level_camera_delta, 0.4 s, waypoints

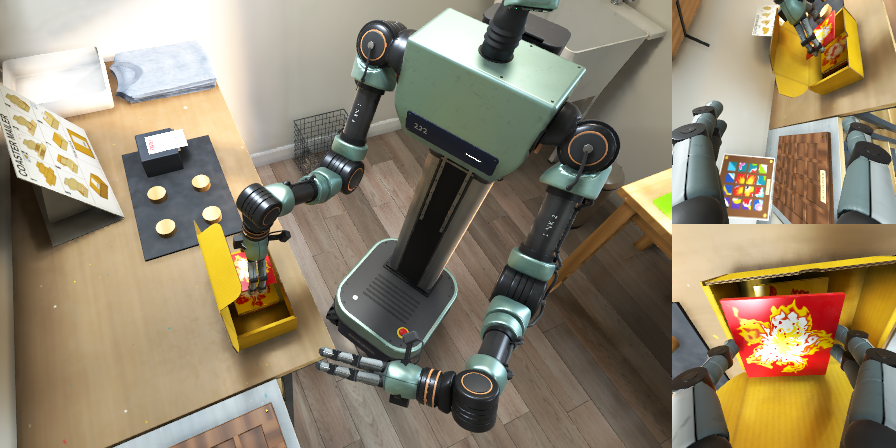R -144 913 503, -17 98 -7, 35 -1 -94, 102, tips 0 -59 146, 12 60 147, -12 60 147. L 67 766 235, -87 34 35, 43 87 25, 126, tips 0 75 145, 12 -74 147, -12 -74 146. Base. Camera 1028, 6 82 58, 100 -7 0

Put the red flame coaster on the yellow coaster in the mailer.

R504503485502494498485t500523500i500483501m500482501 L500500500500500500499t500500501i500500500m500500500 B500500500
